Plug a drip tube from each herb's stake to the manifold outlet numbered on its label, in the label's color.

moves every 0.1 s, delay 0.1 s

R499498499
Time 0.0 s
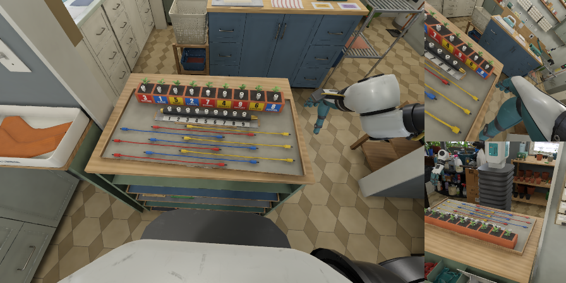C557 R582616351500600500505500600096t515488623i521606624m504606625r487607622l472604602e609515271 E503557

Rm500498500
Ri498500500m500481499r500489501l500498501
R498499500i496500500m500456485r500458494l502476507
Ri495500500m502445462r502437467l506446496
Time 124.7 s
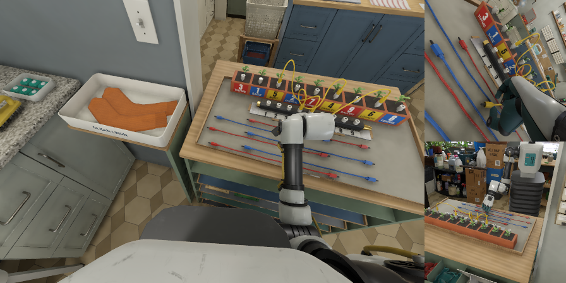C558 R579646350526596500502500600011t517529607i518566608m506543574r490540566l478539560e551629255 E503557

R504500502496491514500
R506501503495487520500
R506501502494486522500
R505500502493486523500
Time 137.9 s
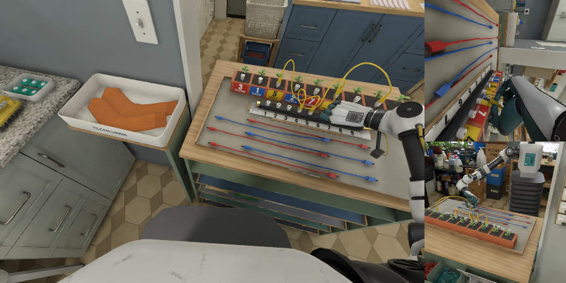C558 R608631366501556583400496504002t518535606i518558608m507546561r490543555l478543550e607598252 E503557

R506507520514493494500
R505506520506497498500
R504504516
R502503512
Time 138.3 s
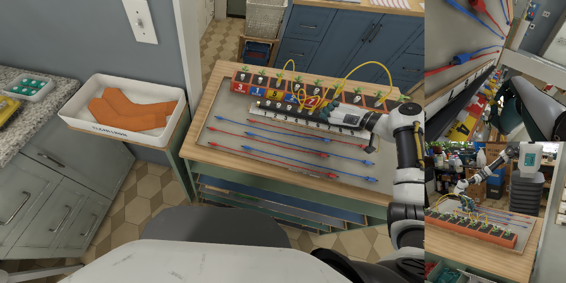C558 R611634375496536593400504494002t518535606i518558608m507545562r490543555l478543550e602600263 E503557

R500501505
hold
hold
hold
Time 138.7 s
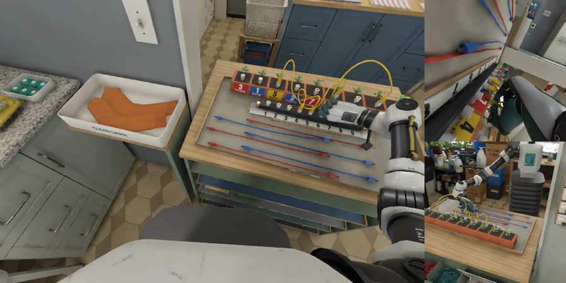C558 R612635378496536593400504494002t518535606i518558608m507545562r490543555l478543550e600599268 E503557

hold
hold
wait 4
Ri503489493l500499501
R499498499
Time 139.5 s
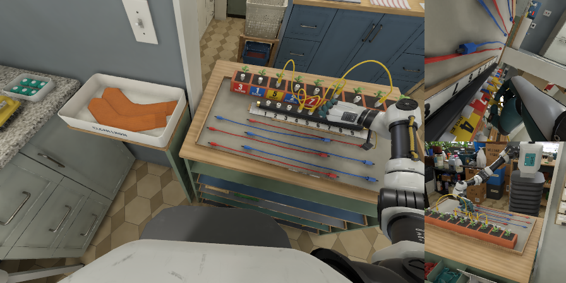C558 R612635378496536593400504494002t518535606i518558608m507545562r490543555l478543550e600599268 E503557

R499500499
R498502499
R498502499
R499502499
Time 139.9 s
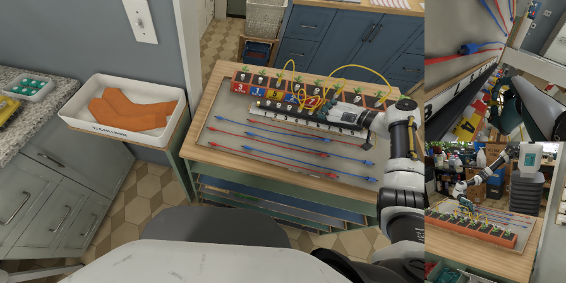C558 R612636378496536593400504494001t517534607i525556607m507545562r490543555l478542551e599599269 E503557

R499501499t503511494i495491494
R498501498
R499502497
R499503496
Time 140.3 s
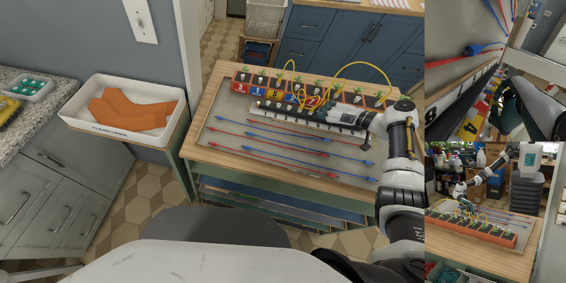C558 R612638378496536593400504494002t518534607i518557607m507545562r490543555l478542551e599599269 E503557

Rt502512493
R499502497t503515492i503487491r500500501
Rt503517491i503485490
R499501498500500500500t503519489i504483488
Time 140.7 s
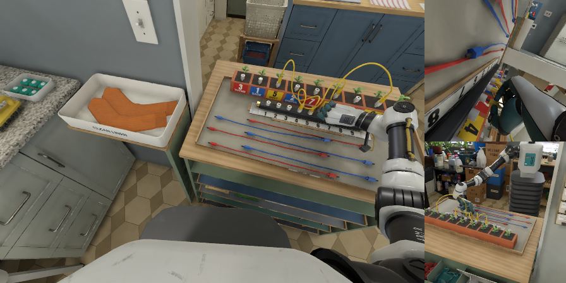C558 R612638378496536593400504494002t518534607i518557607m507545562r490543555l478542551e599600269 E503557

Rt503521487i504482486
Rt504522486i505480485
Ri505480485
hold
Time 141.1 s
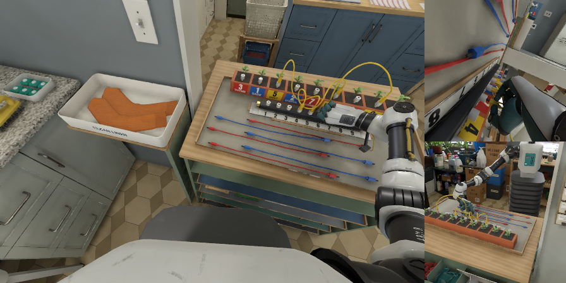C558 R612638378496536593400504494002t518534607i518557607m507545562r490543556l478542551e599600269 E503557

hold
R498503497
R498505496
R498507496
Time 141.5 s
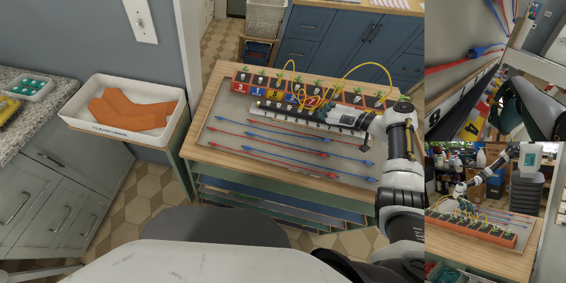C558 R612639378496535593400504494002t518534607i518557608m507545562r490543556l478542551e599600269 E503557

R498507496
hold
hold
hold
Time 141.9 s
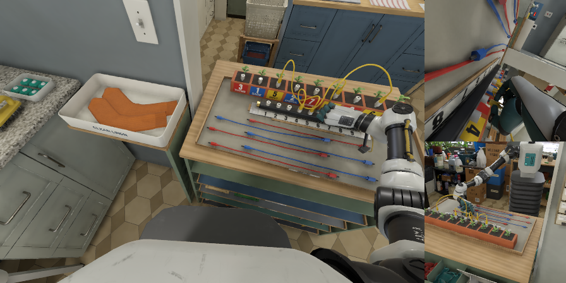C558 R612640378496535594400505494002t517534607i518557608m507545562r490543556l478542551e599600270 E503557

hold
R499502497t504518490i504484489
R499500497t501506497i501494497
R499498497t500499500i500501500
R499497497t500496500i500503500
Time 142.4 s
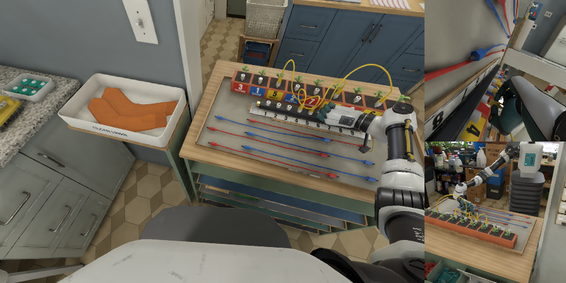C558 R612640378496536593400504494002t517534607i518557608m507545562r490543556l478542551e599600269 E503557

R499494498t500495501i500504499
R499490500t500497500
R499489501t500500499i499503500m500499505r500500503l500500502
R499490502m500499506r500498506l501498505
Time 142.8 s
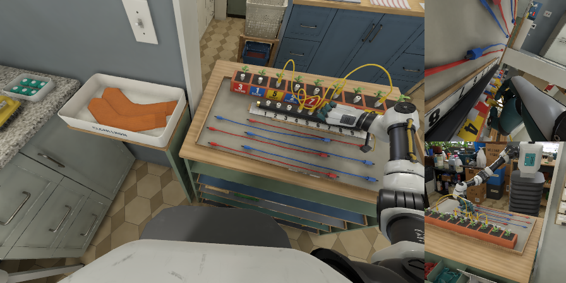C558 R612638377496536593400504494008t517530607i518561607m507545562r490543556l478542551e599600268 E503557

R499493501m500500507r500499503l501499503
Rt501500500m500500506r500498505l501498505
Rm500500506r500498503l501499504
Rm500500502r500498503
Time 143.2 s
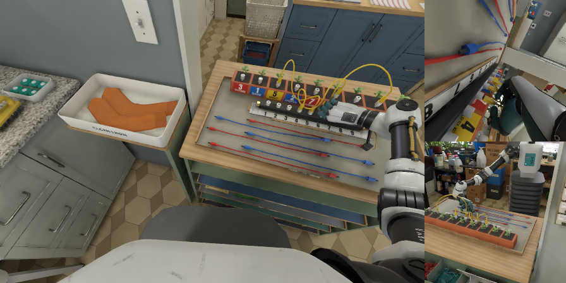C558 R612636378496536593400504494007t517531606i518563608m507544571r490541562l478539557e600599268 E503557

Rt500505500i501495500m500500502r500499503l500500502
hold
Ri501495500
Rt500502500i500495500
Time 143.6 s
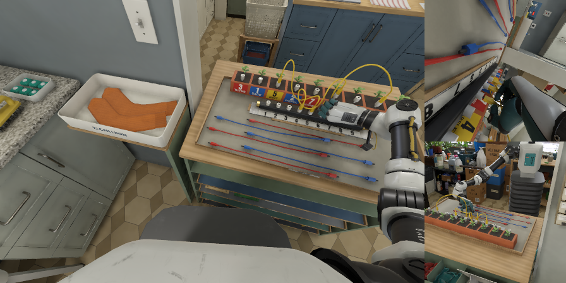C558 R612636378496536593400504494001t518535606i519559608m507544574r490540566l478539559e600599268 E503557

Ri500495500
Rt500501500i500495500
Ri500501500
Rt500504497i501495497m500500499r500501499l500500499
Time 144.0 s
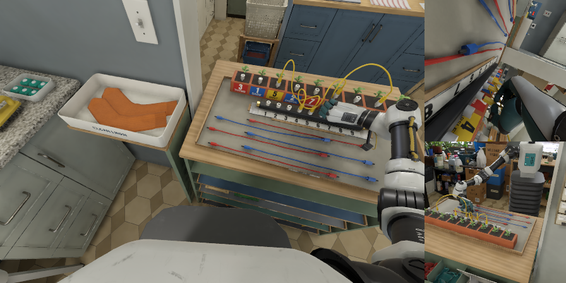C558 R612636378496536593400504494000t518536607i519555608m507544574r490540566l478539559e600599268 E503557

Rt501510494i502490493m500500497r500500497l501500497
Rt502513491i503486490
Rt502514491i503484490m500500497r500500497l501501497
R500503498m500500497r500500497l501500498
R500507498m500500497r500500497l500500498
